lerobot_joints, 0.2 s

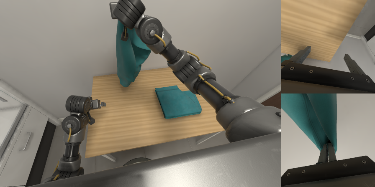R joints 69 6 -46 100 -1 -92 47, 708 -49 594, 97 0 -26, 0 100 0, 4. L joints 9 4 -14 120 -2 -101 17, 509 200 174, 47 0 -88, 0 100 0, 110. Torso joints 875. Base. Head -10 53. Camera 124 -14 762, 59 -11 -80, -18 -98 0
{"right_j1.pos": 69.3, "right_j2.pos": 5.5, "right_j3.pos": -45.7, "right_j4.pos": 100.1, "right_j5.pos": -1.1, "right_j6.pos": -92.0, "right_j7.pos": 47.2, "right_grip.pos": 4, "left_j1.pos": 9.2, "left_j2.pos": 4.4, "left_j3.pos": -14.0, "left_j4.pos": 120.5, "left_j5.pos": -2.1, "left_j6.pos": -101.1, "left_j7.pos": 16.8, "left_grip.pos": 100, "t1.pos": 874.9, "forward.pos": 0.0, "left.pos": 0.0, "turn_left.pos": 0.0, "pan.pos": -10.5, "tilt.pos": 53.3}

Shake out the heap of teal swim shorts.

{"right_j1.pos": 69.4, "right_j2.pos": 5.6, "right_j3.pos": -45.9, "right_j4.pos": 100.3, "right_j5.pos": -1.1, "right_j6.pos": -92.0, "right_j7.pos": 47.4, "right_grip.pos": 0, "left_j1.pos": 9.1, "left_j2.pos": 4.3, "left_j3.pos": -13.9, "left_j4.pos": 120.6, "left_j5.pos": -2.1, "left_j6.pos": -101.1, "left_j7.pos": 16.7, "left_grip.pos": 100, "t1.pos": 875.0, "forward.pos": 0.1, "left.pos": 0.0, "turn_left.pos": 0.0, "pan.pos": -10.5, "tilt.pos": 53.3}
